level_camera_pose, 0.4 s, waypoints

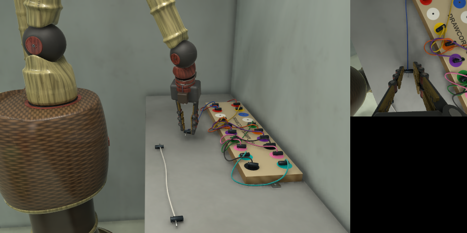R 46 430 974, 8 96 26, 96 0 -28, 28. Base. Camera 475, 0 37 93, 100 0 0
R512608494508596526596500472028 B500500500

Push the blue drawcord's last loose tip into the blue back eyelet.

R513577502506596527597501477027
